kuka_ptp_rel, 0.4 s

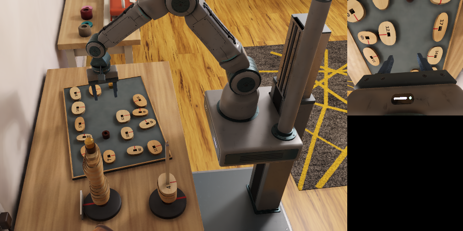R joints 3 32 -8 99 6 50 67, 572 -82 89, 0 1 -100, 99 15 0, 65. Torso joints 497. Base. Camera 438 1070 1014, -9 -73 -67, -99 11 1

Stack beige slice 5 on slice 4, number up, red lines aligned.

PTP_REL {A1 9.25, A2 10.29, A3 -0.26, A4 -15.54, A5 1.35, A6 5.21, A7 -9.41}
